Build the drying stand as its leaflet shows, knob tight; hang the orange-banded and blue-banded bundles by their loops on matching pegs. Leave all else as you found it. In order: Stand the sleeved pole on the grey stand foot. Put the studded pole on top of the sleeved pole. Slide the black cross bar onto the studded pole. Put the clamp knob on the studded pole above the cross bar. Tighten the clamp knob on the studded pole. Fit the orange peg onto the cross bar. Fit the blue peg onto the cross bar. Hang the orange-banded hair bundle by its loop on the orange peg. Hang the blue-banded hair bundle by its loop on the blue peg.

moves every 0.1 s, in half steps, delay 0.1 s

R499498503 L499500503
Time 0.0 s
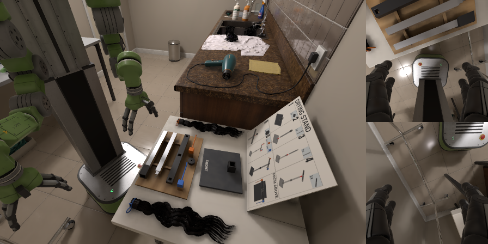C541 R390635309500600500561500579126t518426647i518574647m482574647r482426647e360592377 L454622391500600500439500421126t518574647i518426647m482426647r482574647e421587455

B504498505
B513493517
B525488534
L504502494 B536483549
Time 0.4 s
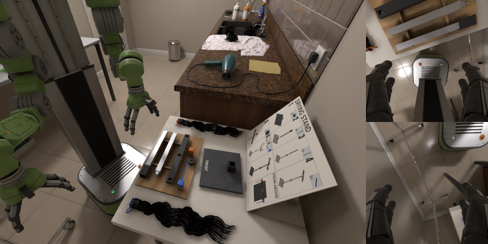C541 R396634307500600500558500582126t518426647i518574647m482574647r482426647e363592374 L457621392500600500442500418126t518574647i518426647m482426647r482574647e422587454

B545479559
B550477565
B550477566
B546479562
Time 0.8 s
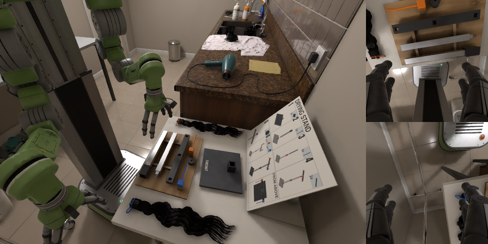C541 R431635293500600500542500591126t518426647i518574647m482574647r482426647e384592356 L476622388500600500458500409126t518574647i518426647m482426647r482574647e429587445

B539482554
B530486541
B518491525
R495496503 B507497509
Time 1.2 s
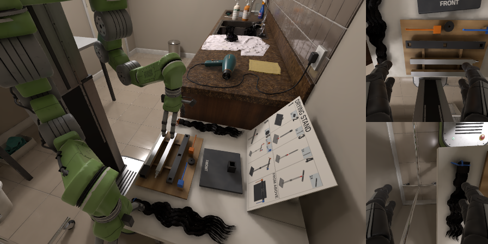C541 R461635289499600500528500596126t518426647i518574647m482574647r482426647e407592343 L491622389499600500472500404126t518574647i518426647m482426647r482574647e436587438

hold
hold
hold
hold
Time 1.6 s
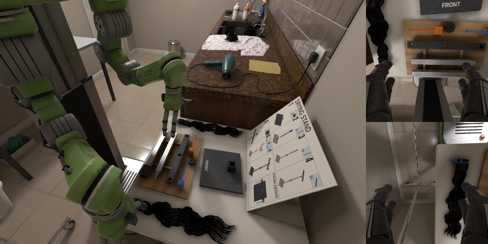C541 R461634290500600500527500596126t518426647i518574647m482574647r482426647e409592342 L491621390500600500473500404126t518574647i518426647m482426647r482574647e437587437

hold
hold
hold
hold
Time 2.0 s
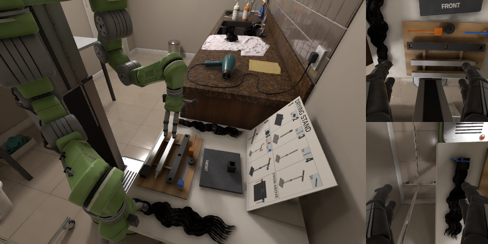C541 R462635289500600500527500596126t518426647i518574647m482574647r482426647e410592342 L492622389500600500473500404126t518574647i518426647m482426647r482574647e438587437

R509506522500490500500t500504500i500496500m500496500r500504500 L503500510500490500500t500496500i500504500m500504500r500496500
R523518544500480500500t500509500i500491500m500491500r500509500 L510504515500480500500t500490500i500510500m500510500r500490500
R533526564500472500500t500512500i500488500m500488500r500512500 L515506520500472500500t500488500i500512500m500512500r500488500
R537528576500464500500t500510500i500489500m500489500r500511500 L517506525500466500500t500490500i500511500m500511500r500489500
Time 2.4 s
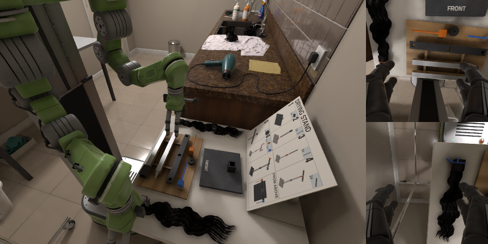C541 R465638295500600500518500598119t518432647i518567647m482567647r482433647e409593343 L493623391500600500482500402118t518567647i518433647m482433647r482567647e438587437

R535526581500462500500t500507500i500489500m500489500r500511500 L517506529500462500500t500493500i500511500m500511500r500489500
R531524578501462497500t500506500i500489500m500489500r500511500 L516506528499462498500t500494500i500511500m500511500r500489500
R527522578501462497500t500505500i500489500m500489500r500511500e490524512 L516506526501462497500t500495500i500511500m500511500r500489500e501506502
R521518577502462499500t500506500i500489500m500489500r500511500 L517506525502462499500t500494500i500511500m500511500r500489500
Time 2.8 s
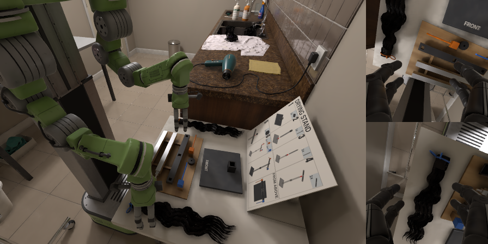C541 R473644312500600499489501599095t518443647i518554647m482554647r482446647e407596347 L497624397500600500511500401094t518557647i518446647m482446647r482554647e438589438

R519516576502464499500t500507500i500489500m500489500r500511500 L518506527500462500500t500493500i500511500m500511500r500489500
R516512575502464499500t500508500i500489500m500489500r500511500 L518504527500464500500t500492500i500511500m500511500r500489500
R512510575502462499500t500509500i500489500m500489500r500511500 L518506527500464500500t500492500i500512500m500512500r500488500
R507506575502462499500t500509500i500488500m500488500r500512500 L516506526500462500500t500491500i500512500m500512500r500488500
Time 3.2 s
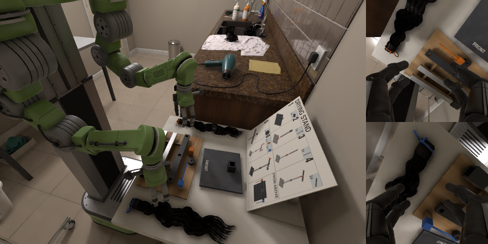C541 R478647329500600499461500592074t518451647i518541647m482541647r482459647e405600349 L501625403500600500539500408073t518549647i518459647m482459647r482541647e439591439

R502504573502462499500t500509500i500488500m500488500r500512500 L516506526502462499500t500491500i500512500m500512500r500488500
R498502571502462499500t500508500i500487500m500487500r500513500 L518506527501464497500t500491500i500505500m500505500r500495500
R494498571502464499500t500511500i500488500m500488500r500512500 L517506525499464498500t500489500i500506500m500506500r500494500
R489494571502464499500t500512500i500494500m500494500r500506500 L517506525500462500500t500488500e505498502
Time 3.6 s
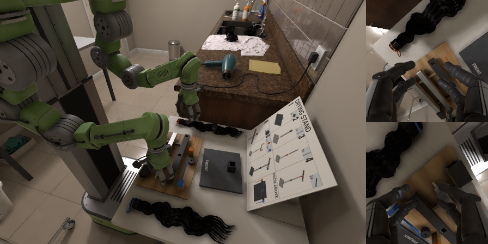C541 R478648345500600499436500577049t518462647i518527647m482527647r482473647e403600350 L506627408500600500563500423052t518538647i518470647m482470647r482530647e441592439

R486492568502462499500t500513500i500495500m500495500r500505500 L517506525502462499500t500496499i500507498m500507498r500493498e505494502
R483490567502462499500t500506499i500497499m500497499r500503499 L516506526502464499500t500485496i500524492m500524492r500476492e506500504
R476488566503462501500t500509497i500484495m500484495r500516495e493498499 L516508528500464500500t500496500i500501500m500501500r500499500e506500504
R473484566501464502500t500503500i500499500m500499500r500501500 L517506525499462498500t500488498i500512497m500512497r500488497e508502503
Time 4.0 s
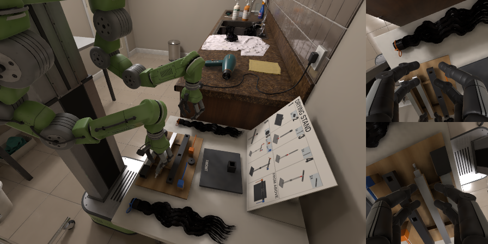C541 R475646360500600500417501556030t518475647i518521647m482521647r482479647e400598351 L510629414500600500583501444025t518525645i518484643m482484643r482516643e442592440

R472482559500466500500t500505499i500494498m500494498r500506498 L516504523501464497500t500504502i500488504m500488504r500512504e510506502
R473482552502468499500t500514495i500485493m500485493r500515493e494496496 L514504522502470499500e507502501
R477484543503476501500t500501501i500505501m500505501r500495501e494492496 L509504518500476500500e505498502
R480490531501482502500e499494498 L506500512500482500500e503498501
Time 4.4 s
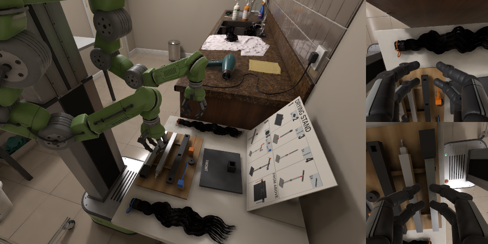C541 R470643373501600500406501533007t518486643i518508642m482508642r482492642e398598350 L513630419500600500594500466032t518525647i518477646m482477646r482523646e444593440

R489494517 L503500505e501500502
Rt500497501
R498498501502500499500
hold
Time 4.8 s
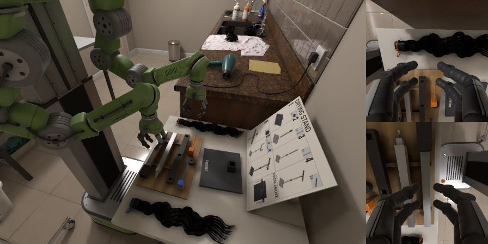C541 R468642376500600500404500527025t518480647i518520646m482520646r482480646e398597349 L514631420500600500596500472036t518526647i518474647m482474647r482526647e445592441

hold
hold
L498498501499498498500
hold
L498500501500500500500
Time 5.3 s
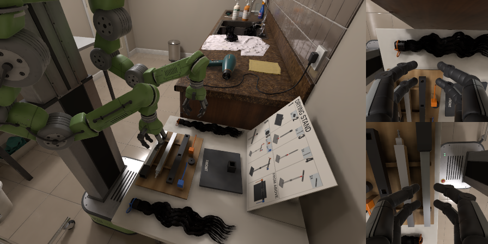C541 R468642376500600500404500527025t518479647i518520646m482520646r482480646e398597349 L514630420500600500596500472036t518526647i518474647m482474647r482526647e444593441

R497498499
hold
hold
hold
R500512500
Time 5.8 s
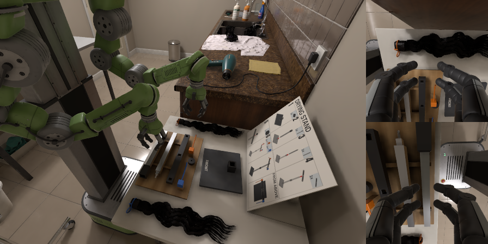C541 R468642376500600500404500527025t518479647i518520646m482520646r482480646e397597349 L514631420500600500596500473036t518526647i518474647m482474647r482526647e444593441

R502526499
R501536497
R499538498
R499534498
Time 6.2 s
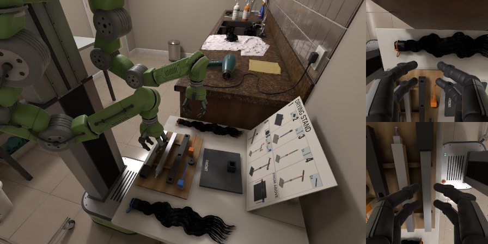C541 R468647376500600500404500527025t518479647i518520646m482520646r482480646e397599349 L514631420500600500596500473036t518526647i518474647m482474647r482526647e444593441

R498526501
R498514501
hold
hold
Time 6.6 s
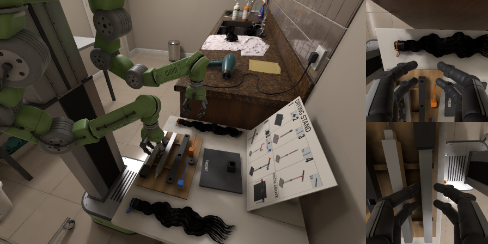C541 R468653376500600500404500527025t518479647i518520646m482520646r482480646e397602349 L514631420500600500596500473036t518526647i518474647m482474647r482526647e444593441

R497498499
R497498499498500501500t500503500i500498500m500498500r500502500
Rt500505500i500495500m500495500r500505500
Rt500505500
Rt500505500i500495500m500495500r500505500
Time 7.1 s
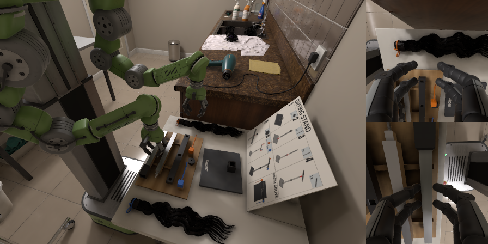C541 R468652376500600500404500527019t518483647i518518646m482518646r482482646e397602349 L514631420500600500596500472036t518526647i518474647m482474647r482526647e444593441

Rt500501500i500499500m500499500r500501500
Rt500514494i500481492m500481492r500519492
Rt500527486i500464479m500464479r500536479
Rt500535477i500453466m500453466r500546466
R500494500m500455467
R500472500t500533479r500544468
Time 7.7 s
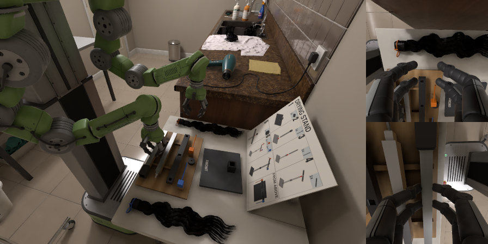C541 R468653376500600500404500527013t518486646i518515646m482515646r482486646e397602349 L514631420500600500596500473036t518526647i518474647m482474647r482526647e444593441

R502446499499498498500t500532480r500543469
R516434496489490492500
R533434494480484488500
R542446494477480487500
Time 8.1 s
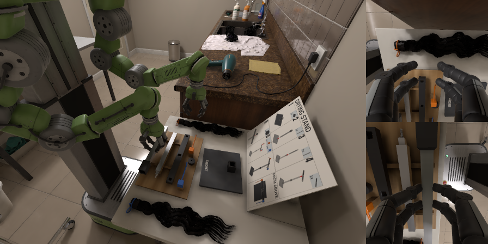C541 R470643375502600497403503524013t519487645i518515646m482515646r482486645e399598350 L514631420500600500596500472036t518526647i518474647m482474647r482526647e444593441

R546460492475478486500
R547468491473478482500
R546468492473478482500
R545468491474478484500
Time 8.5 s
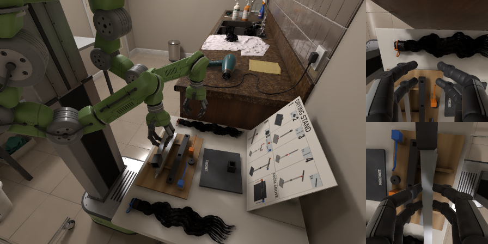C541 R481633373515597479402517507013t519487645i518515646m482515646r482486645e405593352 L514631420500600500596500473036t518526647i518474647m482474647r482526647e444593441

R545466491476478483500e517510511
R545468491475478482500e514516511
R545470491473476482500
R545470491474476484500
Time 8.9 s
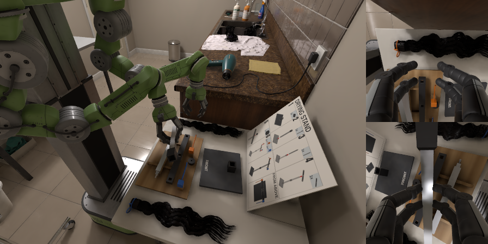C541 R491626370531588465405528486013t519487645i518515646m482515646r482486645e408594355 L514631420500600500596500472036t518526647i518474647m482474647r482526647e445593441

R545474491476478483500
R545474491475478482500
R544476489475478482500
R545478491475478482500 L497498499
